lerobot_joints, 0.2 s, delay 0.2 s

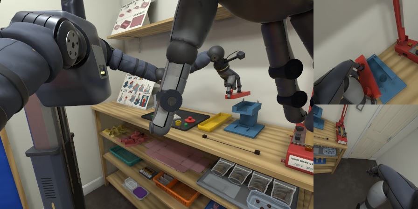R joints -10 60 58 121 76 -106 5, 351 -500 305, 0 0 -100, 100 0 0, 96, tips 15 -12 123, 21 106 124, 4 106 125, -13 107 122, -28 104 102. L joints 64 14 -49 72 21 -92 70, 705 122 186, 6 -13 -99, -85 -53 2, 53, tips 15 -1 125, 15 -93 126, 6 -45 63, -10 -43 56, -22 -42 51. Torso joints 766. Base. Camera 283 -616 348, 5 97 -25, 100 -7 -4
{"right_j1.pos": -10.2, "right_j2.pos": 60.0, "right_j3.pos": 58.2, "right_j4.pos": 120.7, "right_j5.pos": 75.9, "right_j6.pos": -105.7, "right_j7.pos": 4.6, "right_grip.pos": 100, "right_thumb_x.pos": 14.9, "right_thumb_y.pos": -12.0, "right_thumb_z.pos": 123.1, "right_index_x.pos": 21.1, "right_index_y.pos": 105.6, "right_index_z.pos": 124.2, "right_middle_x.pos": 3.9, "right_middle_y.pos": 106.3, "right_middle_z.pos": 125.3, "right_ring_x.pos": -12.6, "right_ring_y.pos": 106.7, "right_ring_z.pos": 121.6, "right_little_x.pos": -28.1, "right_little_y.pos": 104.4, "right_little_z.pos": 102.2, "left_j1.pos": 64.3, "left_j2.pos": 14.0, "left_j3.pos": -49.0, "left_j4.pos": 72.5, "left_j5.pos": 21.1, "left_j6.pos": -92.0, "left_j7.pos": 70.2, "left_grip.pos": 55, "left_thumb_x.pos": 15.2, "left_thumb_y.pos": -1.1, "left_thumb_z.pos": 124.6, "left_index_x.pos": 15.0, "left_index_y.pos": -92.5, "left_index_z.pos": 125.5, "left_middle_x.pos": 6.0, "left_middle_y.pos": -44.7, "left_middle_z.pos": 62.6, "left_ring_x.pos": -9.7, "left_ring_y.pos": -42.5, "left_ring_z.pos": 55.8, "left_little_x.pos": -22.0, "left_little_y.pos": -42.1, "left_little_z.pos": 50.7, "t1.pos": 765.5, "forward.pos": 0.0, "left.pos": 0.0, "turn_left.pos": 0.0}

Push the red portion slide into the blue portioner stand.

{"right_j1.pos": -10.2, "right_j2.pos": 60.1, "right_j3.pos": 58.2, "right_j4.pos": 120.8, "right_j5.pos": 76.0, "right_j6.pos": -105.8, "right_j7.pos": 4.7, "right_grip.pos": 100, "right_thumb_x.pos": 14.9, "right_thumb_y.pos": -12.0, "right_thumb_z.pos": 123.1, "right_index_x.pos": 21.1, "right_index_y.pos": 105.6, "right_index_z.pos": 124.3, "right_middle_x.pos": 3.9, "right_middle_y.pos": 106.3, "right_middle_z.pos": 125.3, "right_ring_x.pos": -12.6, "right_ring_y.pos": 106.7, "right_ring_z.pos": 121.6, "right_little_x.pos": -28.1, "right_little_y.pos": 104.3, "right_little_z.pos": 102.2, "left_j1.pos": 67.5, "left_j2.pos": 4.3, "left_j3.pos": -50.5, "left_j4.pos": 59.1, "left_j5.pos": 15.4, "left_j6.pos": -90.6, "left_j7.pos": 77.8, "left_grip.pos": 39, "left_thumb_x.pos": 17.2, "left_thumb_y.pos": -41.3, "left_thumb_z.pos": 119.7, "left_index_x.pos": 18.2, "left_index_y.pos": -50.4, "left_index_z.pos": 119.6, "left_middle_x.pos": 6.0, "left_middle_y.pos": -44.7, "left_middle_z.pos": 62.5, "left_ring_x.pos": -9.8, "left_ring_y.pos": -42.7, "left_ring_z.pos": 55.6, "left_little_x.pos": -21.5, "left_little_y.pos": -41.7, "left_little_z.pos": 51.1, "t1.pos": 765.5, "forward.pos": 0.0, "left.pos": 0.0, "turn_left.pos": 0.0}
